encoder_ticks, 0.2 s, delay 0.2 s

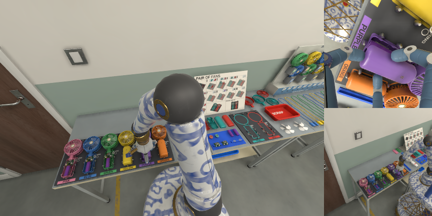R joints -26 19 4 135 -5 26 35, 338 159 44, 1 -2 -100, 100 0 1, 48, tips 0 -32 134, 28 16 133, -29 16 133. Torso joints 504. Base. Camera 19 135 730, 68 -14 -72, -20 -98 0
1748,2267,2097,3580,1989,2348,2447,48,0,-32,134,28,16,133,-29,16,133,504,0,0,2048

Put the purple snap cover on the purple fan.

1729,2304,2093,3576,1983,2314,2468,33,0,-31,135,25,15,132,-26,16,132,504,0,0,2048
